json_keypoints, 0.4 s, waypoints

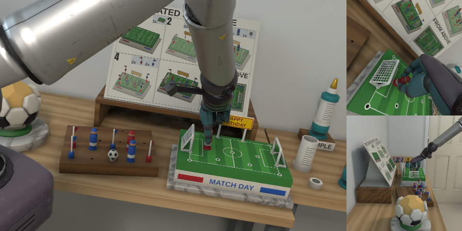R 615 -221 110, 12 -13 -98, 96 28 8, 5, tips 15 34 125, 15 63 125, 7 45 63, -10 43 56, -22 42 51. Camera -269 -376 540, 88 25 -40, 34 -93 15
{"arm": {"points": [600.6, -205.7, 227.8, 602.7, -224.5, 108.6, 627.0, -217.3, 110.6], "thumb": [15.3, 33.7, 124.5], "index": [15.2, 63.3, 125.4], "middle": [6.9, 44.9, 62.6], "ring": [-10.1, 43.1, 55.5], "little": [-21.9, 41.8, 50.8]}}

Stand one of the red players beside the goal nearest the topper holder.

{"arm": {"points": [599.3, -202.8, 254.8, 591.7, -224.4, 134.8, 635.5, -211.5, 138.4], "thumb": [15.3, 18.0, 124.6], "index": [15.2, 76.0, 125.3], "middle": [6.9, 43.9, 69.6], "ring": [-10.1, 39.1, 58.6], "little": [-20.9, 38.8, 53.8]}}
